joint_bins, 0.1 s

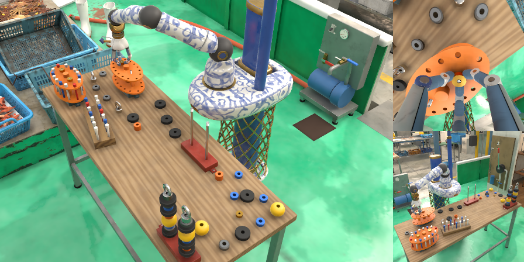R joints 27 58 -54 83 50 64 74, 334 -469 147, 0 -1 -100, -96 -26 0, 21, tips 0 -18 146, 18 7 146, -14 11 146. Torso joints 578. Base. Camera 1091 1262 1326, -43 -61 -67, -82 58 1

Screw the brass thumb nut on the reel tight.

129 128 129 127 127 128 124 35 128 124 129 133 130 130 124 132 130 128 128 128 128
